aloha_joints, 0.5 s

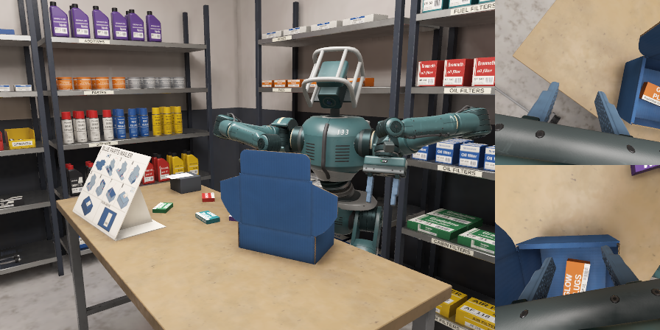R joints 105 22 -103 88 -82 90 144, 497 -101 913, 5 -16 -99, -99 -17 -3, 69. L joints 130 60 -120 114 -90 72 51, 487 279 980, 42 1 -91, -1 -100 -2, 55. Torso joints 297. Base. Camera 1593 477 1303, -85 -48 -20, -49 87 -1
[2.275, 1.045, -2.099, 1.990, -1.570, 1.258, 0.889, 0.50, 1.839, 0.385, -1.796, 1.534, -1.435, 1.579, 2.516, 0.63, 0.297, 0.000, 0.000, 0.000]

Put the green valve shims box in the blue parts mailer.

[2.276, 1.044, -2.099, 1.989, -1.569, 1.260, 0.889, 0.50, 1.887, 0.838, -1.869, 1.876, -1.598, 1.487, 1.953, 0.63, 0.296, 0.000, 0.000, 0.000]
